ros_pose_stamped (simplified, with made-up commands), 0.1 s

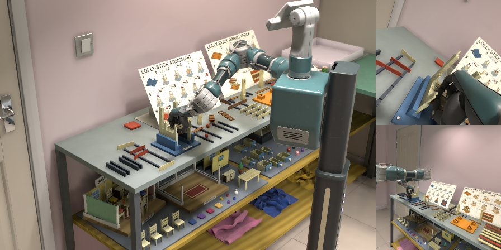R 531 -77 76, 17 -6 -98, 91 -38 18, 0, tips 19 34 107, 20 54 108, 7 44 64, -10 42 57, -22 41 52. Base. Camera -257 1703 1037, 35 -83 -43, -92 -39 1
pose: {position: {x: 0.5310, y: -0.0770, z: 0.0756}, orientation: {x: 0.828, y: 0.554, z: 0.055, w: 0.071}}
gripper: {position: 0.0000}
thumb: {thumb_x: 0.0186, thumb_y: 0.0343, thumb_z: 0.1068}
index: {index_x: 0.0196, index_y: 0.0540, index_z: 0.1082}
middle: {middle_x: 0.0066, middle_y: 0.0444, middle_z: 0.0643}
ring: {ring_x: -0.0103, ring_y: 0.0424, ring_z: 0.0573}
little: {little_x: -0.0218, little_y: 0.0414, little_z: 0.0522}
base: {forward: 0.0000, left: 0.0000, turn_left: 0.000}

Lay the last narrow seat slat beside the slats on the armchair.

pose: {position: {x: 0.5289, y: -0.0752, z: 0.0750}, orientation: {x: 0.827, y: 0.554, z: 0.055, w: 0.071}}
gripper: {position: 0.0001}
thumb: {thumb_x: 0.0185, thumb_y: 0.0391, thumb_z: 0.1045}
index: {index_x: 0.0198, index_y: 0.0497, index_z: 0.1064}
middle: {middle_x: 0.0066, middle_y: 0.0444, middle_z: 0.0642}
ring: {ring_x: -0.0104, ring_y: 0.0426, ring_z: 0.0570}
little: {little_x: -0.0212, little_y: 0.0406, little_z: 0.0528}
base: {forward: 0.0000, left: -0.0001, turn_left: 0.000}
